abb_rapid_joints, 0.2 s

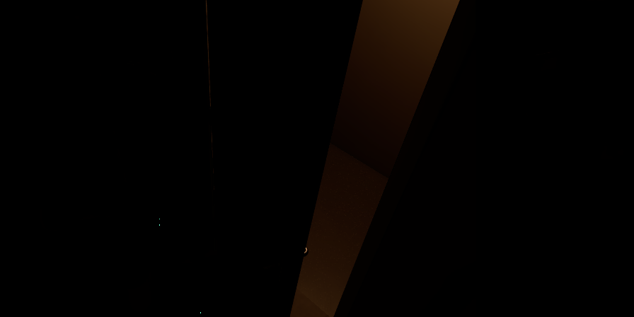R joints -82 -41 91 10 21 81, 102 469 1282, 7 93 -36, -6 -36 -93, 96. Torso joints 178. Camera 462 -973 2219, 1 70 -71, 100 0 1
MoveAbsJ [-81.8,-40.8,91.1,9.6,21.4,80.6], vmax, fine, tool0;
g_MoveTo 95.9;
Set_torso [178.4];

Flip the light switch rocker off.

Stop;
